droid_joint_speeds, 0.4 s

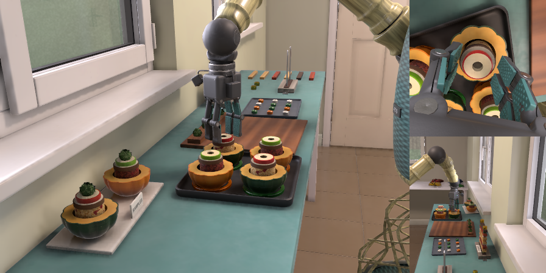R joints 132 3 52 99 -45 -58 110, 659 157 97, 0 0 -100, -68 -73 0, 56. Torso joints 425. Camera 571 1182 431, 12 -94 -32, -99 -12 -4

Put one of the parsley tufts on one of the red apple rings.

[0.03, 0.19, -0.02, 0.03, -0.13, -0.11, -0.26, 0.61, 0.000]
